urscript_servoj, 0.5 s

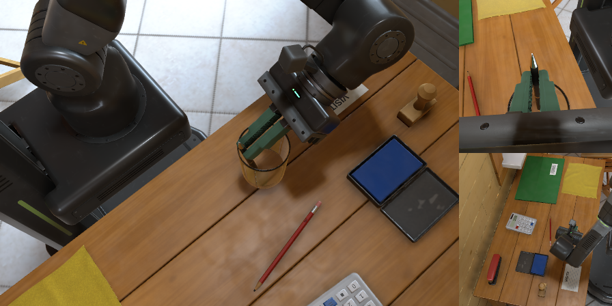R joints 42 35 102 -26 92 -21, 170 -305 869, -80 13 -59, 17 99 0, 8. Torso joints 317. Camera 2 -521 1468, 21 35 -91, 77 -64 -6
servoj([0.7254, 0.6130, 1.7739, -0.4463, 1.6132, -0.3698])
rq_move(236)
set_torso([0.317])

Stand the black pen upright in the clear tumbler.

servoj([0.7255, 0.6129, 1.7732, -0.4461, 1.6145, -0.3707])
rq_move(173)
